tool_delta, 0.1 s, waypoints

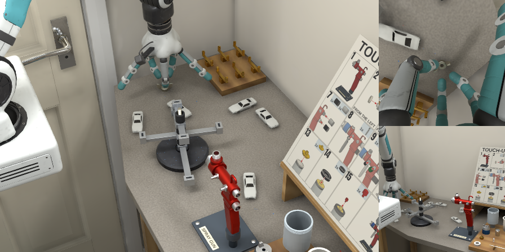R -109 990 1323, 0 100 0, -12 0 99, 30, tips 0 -23 147, 112 -37 129, 14 18 147, -13 18 147, -111 -36 131. Base. Camera 1030, -3 66 75, 100 4 0

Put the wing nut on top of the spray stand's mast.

R500499522500500497500i499500500m500501500r499501500l499500499 B501500500
